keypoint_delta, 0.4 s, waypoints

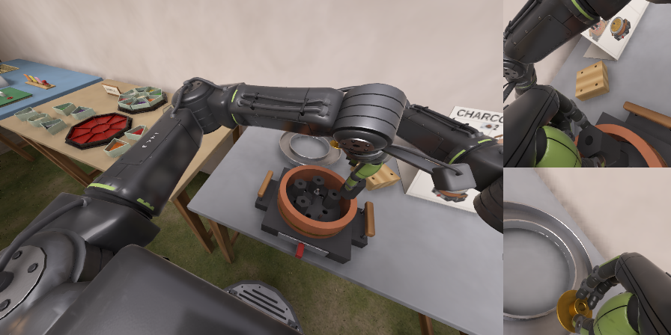R 347 420 518, -1 100 4, 1 -4 100, 13, tips 15 33 124, 24 63 125, 6 59 124, -10 43 56, -22 41 51. L 241 306 234, 3 100 2, -82 4 -57, 17, tips 15 -23 124, 16 -68 125, 7 -44 68, -10 -41 60, -22 -40 55. Base. Head 23 48. Camera 515, 0 74 67, 100 0 0

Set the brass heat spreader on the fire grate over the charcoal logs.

R500501501500499513500500487t501512496i498491497m500495497r500500500l500500501 L500501502513498507488500490t501489498i501510497m500499496r500498496l500498497 B467542500 E499500
